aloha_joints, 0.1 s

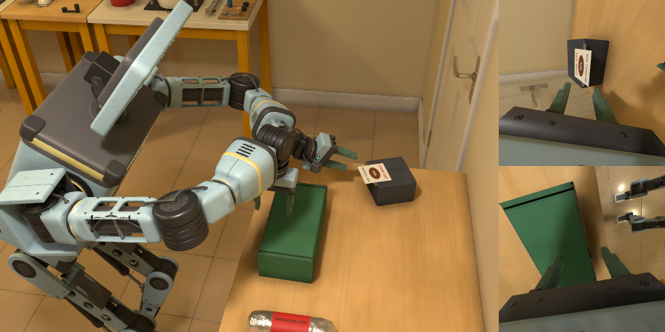R joints 135 11 -94 80 -76 91 -20, 533 -8 134, -4 0 -100, -100 3 4, 71. L joints 107 36 -80 98 17 -85 -17, 701 234 110, 82 33 -47, -50 1 -87, 42. Torso joints 333. Base. Camera 754 -1032 1132, -20 75 -63, 97 22 -5
[1.873, 0.620, -1.392, 1.711, 0.292, -1.485, -0.300, 0.38, 2.349, 0.184, -1.648, 1.390, -1.319, 1.590, -0.344, 0.64, 0.333, 0.000, 0.000, 0.000]

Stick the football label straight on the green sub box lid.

[1.875, 0.563, -1.393, 1.623, 0.309, -1.523, -0.285, 0.38, 2.378, 0.319, -1.629, 1.485, -1.303, 1.628, -0.377, 0.64, 0.333, 0.000, 0.000, 0.000]
